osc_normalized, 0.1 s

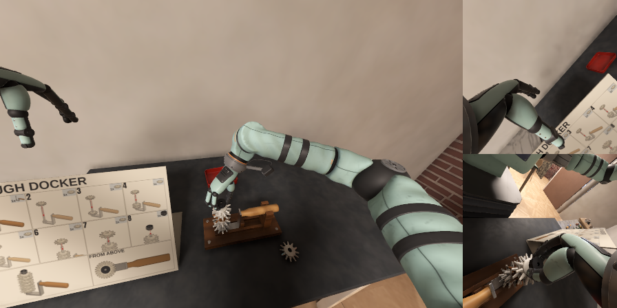R 467 -36 158, 0 -1 -100, -46 89 -1, 21, tips 14 23 104, 20 55 105, 5 57 105. L 489 274 397, 0 0 -100, -100 0 0, 81, tips 13 10 103, 18 -89 104, 3 -90 105. Base. Camera 186 -13 531, 81 -13 -58, -14 -99 3

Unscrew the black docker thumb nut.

[-0.004, 0.001, 0.001, -0.001, 0.002, 0.120, 0.84, 0.000, -0.038, 0.013, 0.006, 0.019, 0.006, 0.000, 0.013, 0.006, 0.001, 0.003, -0.001, 0.000, 0.000, 0.000, -1.00, 0.000, 0.000, 0.000, 0.000, 0.000, 0.000, 0.000, 0.000, 0.000, 0.000, 0.000, 0.000]
